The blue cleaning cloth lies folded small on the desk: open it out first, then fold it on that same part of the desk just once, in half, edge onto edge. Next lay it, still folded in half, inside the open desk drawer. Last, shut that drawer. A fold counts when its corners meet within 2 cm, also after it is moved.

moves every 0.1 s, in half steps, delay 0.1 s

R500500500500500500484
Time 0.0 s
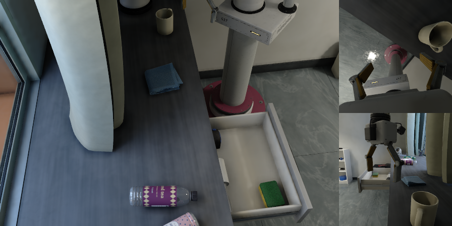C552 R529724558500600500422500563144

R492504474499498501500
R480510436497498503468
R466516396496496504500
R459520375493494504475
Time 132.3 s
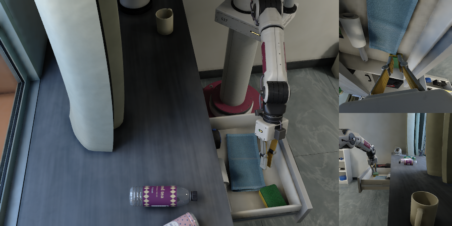C552 R583770399499589454589522541015

R502554465486544472500
R502552467488540473500
R502538476490530481500
hold
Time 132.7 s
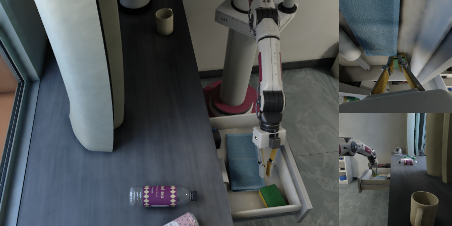C552 R583778394501586448598510518015

hold
R500502497499502499500
hold
hold
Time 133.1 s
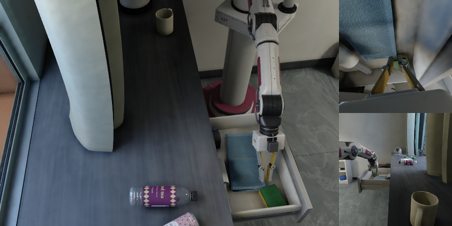C552 R583781392501584446599505510015

hold
R501512499
R500524497497500500500
R501536496
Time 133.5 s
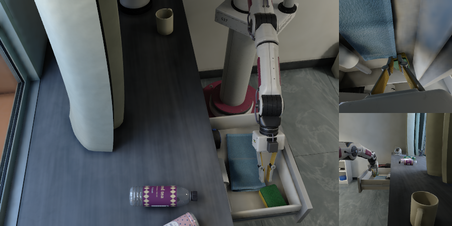C552 R583781392501584446599505510015

R501538496494498500497
R500530497
R497516497497500500485
R494508500
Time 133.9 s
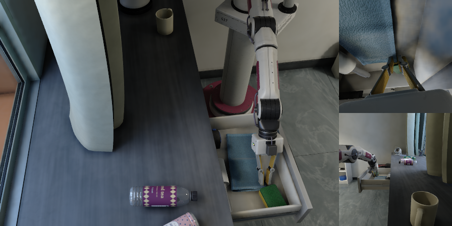C552 R583786391501583444599505510012

R493504498
R494500500
R496496501
R497478503503500500500
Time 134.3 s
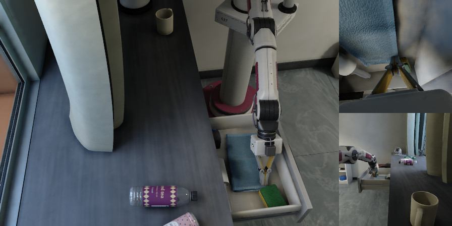C552 R583787391501583444599505510000

R494466506506500500500
R496466504
hold
R499492501
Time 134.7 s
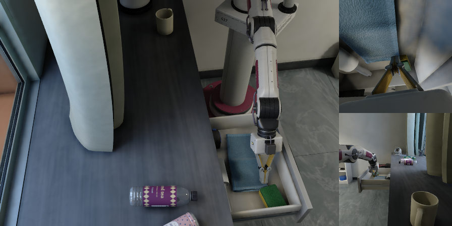C552 R582783392501584446599505510000

hold
hold
hold
R493488521508500503510
R487474544517500506508
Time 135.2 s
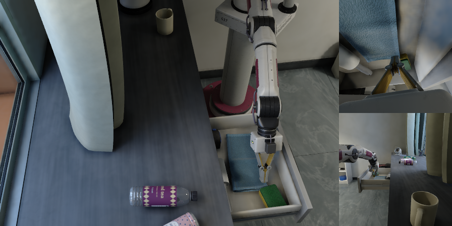C552 R582782392501584446599505510000

R481464566524500510509
R475474589530500507500
R470488604532498505507
R465500618535496502500
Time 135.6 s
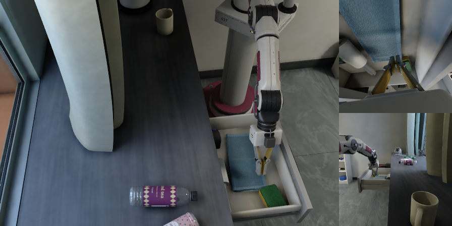C552 R579778400498589455599508511008

R463506625538494502500
R463510631540492501500
R463512631540492501503
R466522620535494499500
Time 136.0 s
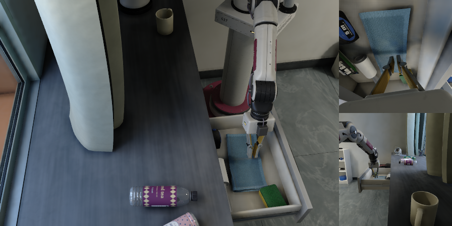C552 R574778418498596472599507514010

R473534604531496500500
R481544578524498499500
R488548551517498500500
R490538530510496499500
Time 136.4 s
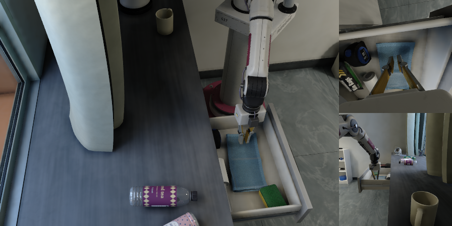C552 R569783436499599488598504518013

R490524521506494500500
R486510517506492500500
R486504517504490501500
R483504517504488501500
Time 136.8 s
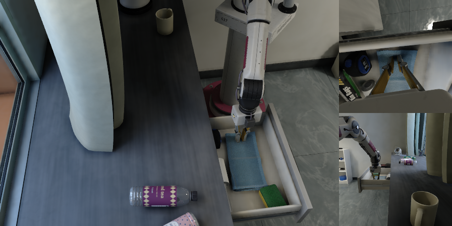C552 R568787440499600492598502521013

R483500514503490500497
R486476491494492500500
R491448462484498501496
R494442416472502500500
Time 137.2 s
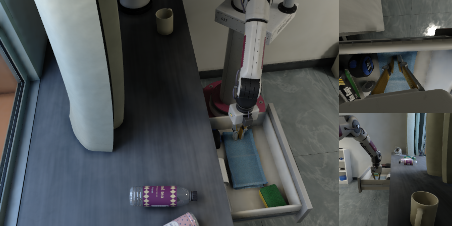C552 R565787442499600494596502526011

R494454380463506500500
R495474357456508498500
R493484347453508498492
R495488349453508498500
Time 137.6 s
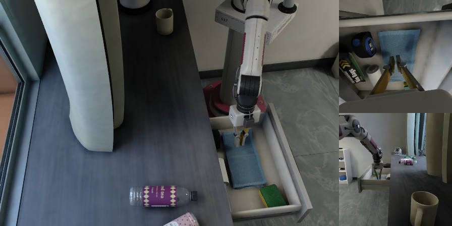C552 R564779427499597478597506524008

R495490354456508498500
R495492374462506498500
R496492398467506498500
R495494421473504498500
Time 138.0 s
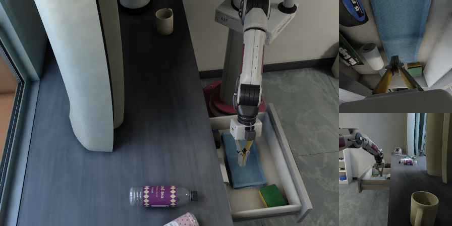C552 R563777404499590457598510518000

R498496446
R499498467489502500500
hold
hold
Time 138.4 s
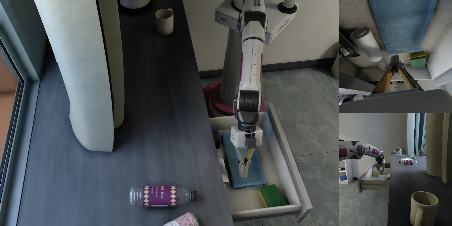C552 R563777394498585447598511515000

hold
hold
R500500500501470518500
R500500500501442538500
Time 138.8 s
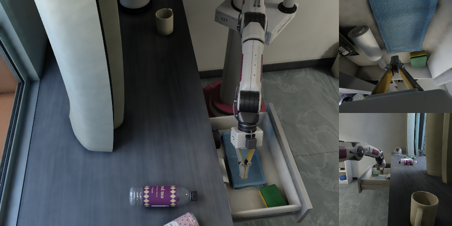C552 R563776393498584446598512514000

R500502500502416554500
R499500499502406559500
R500500500502404562500
R500500500502402562500
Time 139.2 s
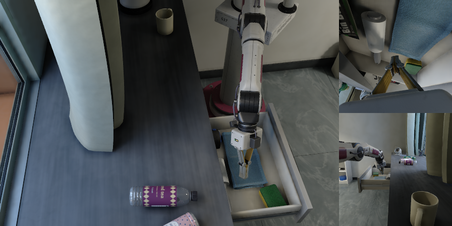C552 R563777393498584446578535552000

R500500500502402562500
R500500500502402562500
R500500500501400564500
R499502501502400565500
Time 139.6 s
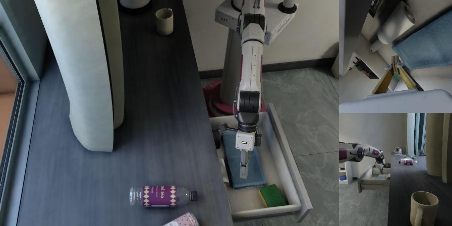C552 R563777393498584446526553581000

R500500500502400565500
R500500500503402564500
R500500500502402562500
R500500500502404562500
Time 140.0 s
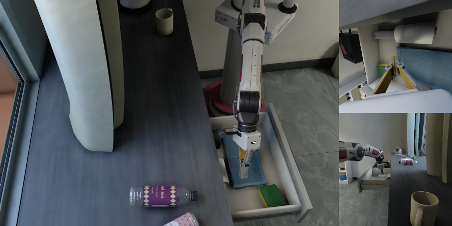C552 R563777393498584446463550579000

R499500501502404562500
R500500500502404562500
R504504499502412562518
R514514492501438558500
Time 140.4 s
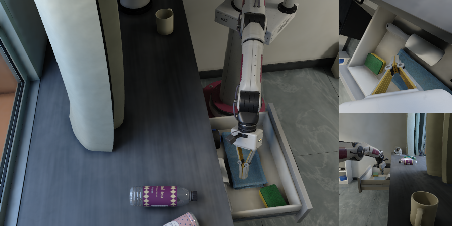C552 R562777393498584446416528547000

R524524485498464552536
R533530479495484549500
R531530481494494542500
R521520485494498531500
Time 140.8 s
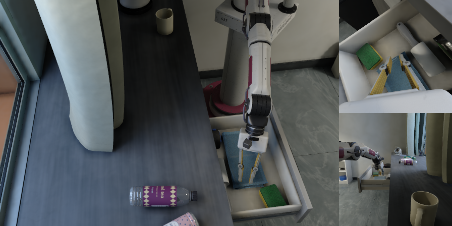C552 R566780391486582444404502527036

R511510492
hold
hold
hold
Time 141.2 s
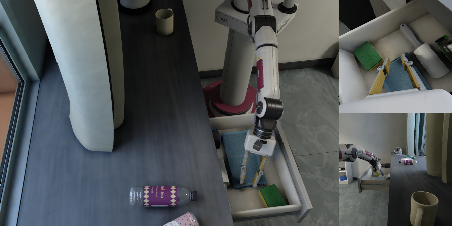C552 R568782390478579442404493526036

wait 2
R500510497500494500500
R500520497497490500500
R500532497496486501500
R500532497496486501500
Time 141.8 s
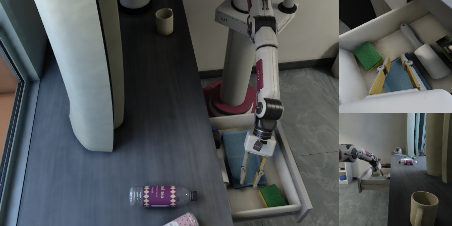C552 R568783390479579442403493525036

R499524499496490501500
R499514499497494500497
hold
hold
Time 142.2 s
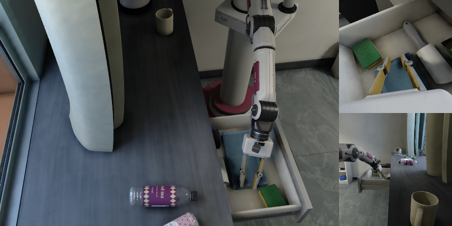C552 R568787389482577438402492519036

hold
hold
hold
R497506503503496500506
R494506500503492500511
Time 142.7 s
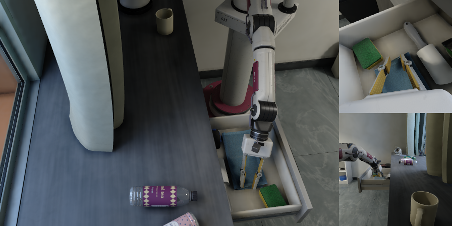C552 R568787389483576438402493518033

R492504500503490500500
R490504498500488500516
R492504500499488499500
R492506500500488497505
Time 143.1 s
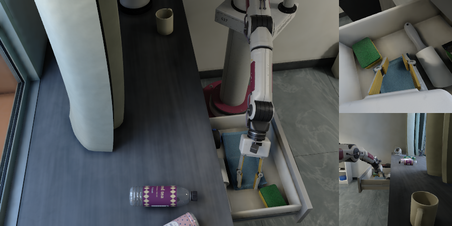C552 R567786389486577437401493513049

R490506501500488497500
R492506500501490499500
hold
hold
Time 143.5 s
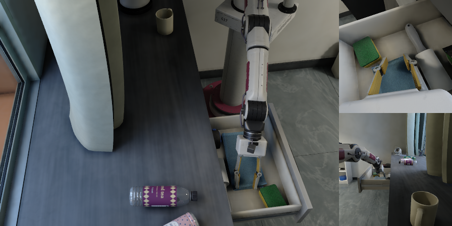C552 R566786389491577436400494507055

hold
hold
R497506494500500500500
R497506489497500500500
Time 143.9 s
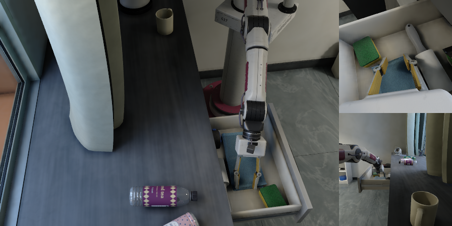C552 R565787388491577436400494506055

R496506484496500499500
R497506486494498500500
hold
hold
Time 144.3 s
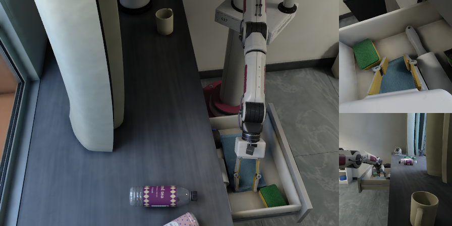C552 R565787386492575435400495506055

hold
hold
R503488503501502499490
R506470506503504497490
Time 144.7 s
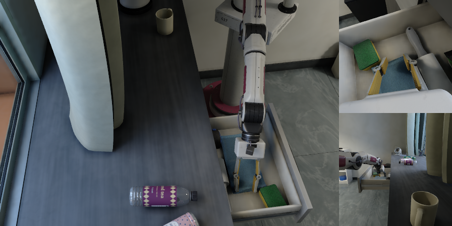C552 R565787386492575434400495505055

R508452509504504496490
R515440516507508493500
R527434524514514486469
R531442526515532472500
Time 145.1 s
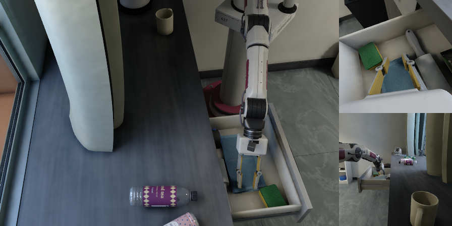C552 R566780387492576436400497508040

R525462520509554455500
R514482511502576442500
R504496504498588435500
R500498500494592433500
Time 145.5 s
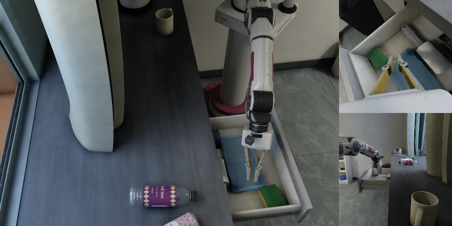C552 R570774390493581441409519536013

R500500500492594432500
R500500500492594432500
R500500500492594432500
R500500500492594432500
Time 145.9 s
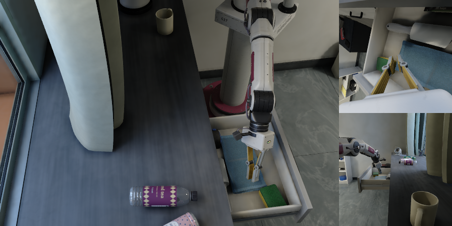C552 R570774390493581442449547572013

R500500500492596432500
R500500500492596432500
R500500500492596432500
R500500500491594431500
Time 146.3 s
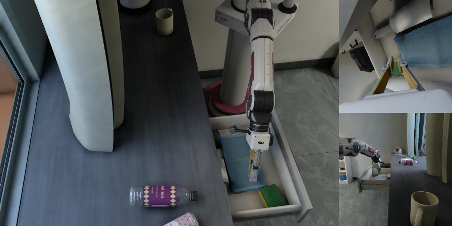C552 R570774390493581442510558581013

R500500500491594431500
R500500500491594431500
R500500500494592433500
R500500500496570450500
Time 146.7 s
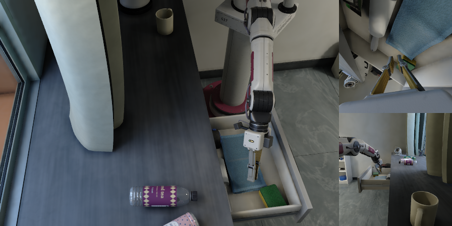C552 R570774390494581441566547558013

hold
R500500500499518487500
hold
hold
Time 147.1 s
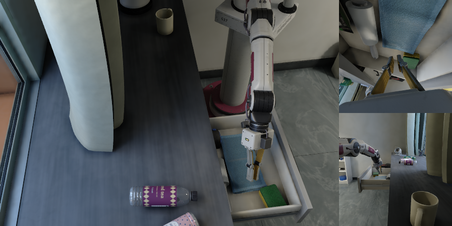C552 R570774390493581442585535539013

hold
R503510509502504487500
R505520517503510475500
R508530526505516462500
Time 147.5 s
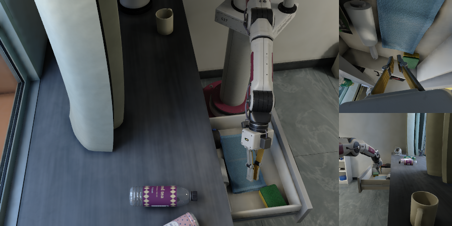C552 R570774391495581442587532538013

R511532528505518456500
R510534527506518455500
R508538526506518458500
R507546518503512469500
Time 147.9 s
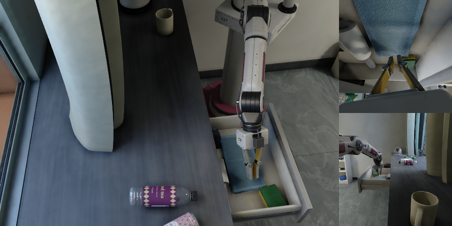C552 R571779395508582444595511529013

R504552513
R500540503
R499524493
R496508487
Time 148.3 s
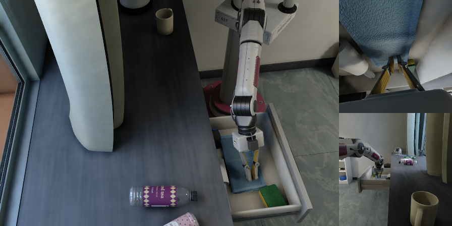C552 R572786396514582444597500525013

R495500486
R494476489
R493452490
R492438491
